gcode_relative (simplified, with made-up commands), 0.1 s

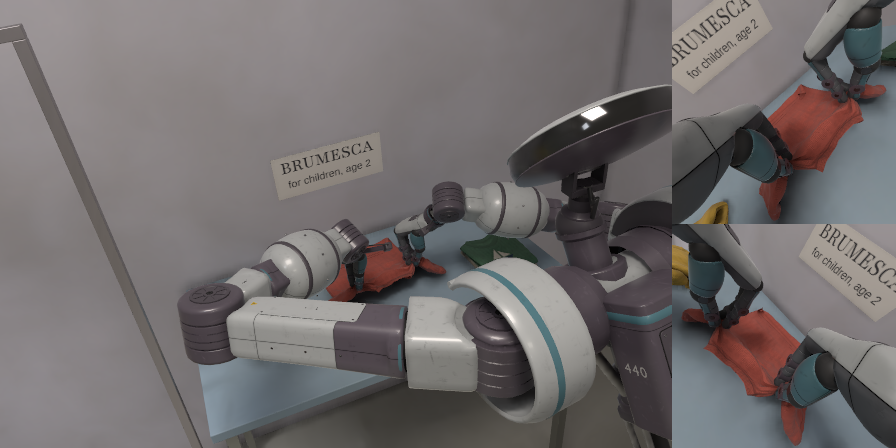R 722 -19 93, 1 0 -100, 95 30 1, 0, tips 21 48 154, 31 64 155, 6 63 153. L 725 158 89, 1 0 -100, -95 33 -1, 0, tips 22 -48 154, 29 -67 155, 5 -62 154. Base. Camera -385 609 1030, 80 -30 -53, -42 -90 -13

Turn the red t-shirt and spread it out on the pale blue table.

T1 G91 G1 X1.6 Y0.6 Z3.1
T2 G91 G1 X1.6 Y-0.3 Z3.1
